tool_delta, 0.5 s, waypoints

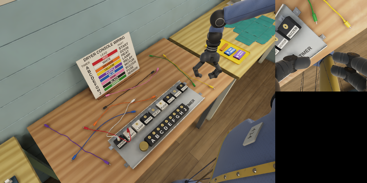R 414 869 763, 0 95 -31, 100 -1 -5, 41, tips 0 -32 159, 15 31 160, -15 31 160. Base. Camera 1031, -1 80 60, 100 2 0

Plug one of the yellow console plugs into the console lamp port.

R573576551487524426501t500500500i500500500m500500500 B500500500
